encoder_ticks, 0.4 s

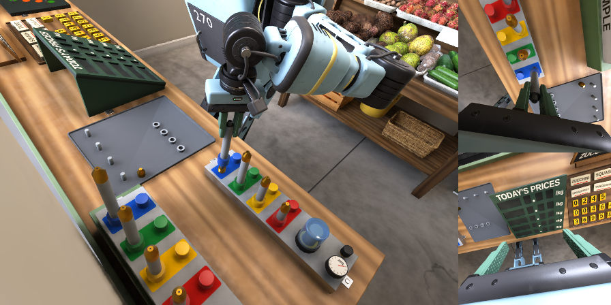R joints 139 38 -77 97 115 -114 67, 438 -193 374, 0 0 -100, 0 -100 0, 110. L joints 109 77 -73 117 95 -102 98, 408 397 176, 0 0 -100, 84 -54 0, 18. Torso joints 433. Base. Camera 739 676 575, -53 -43 -73, -72 68 12
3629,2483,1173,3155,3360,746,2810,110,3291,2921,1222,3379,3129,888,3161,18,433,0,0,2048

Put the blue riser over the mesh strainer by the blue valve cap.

3629,2483,1173,3155,3360,746,2810,110,3280,2923,1218,3383,3121,900,3161,11,433,0,0,2048
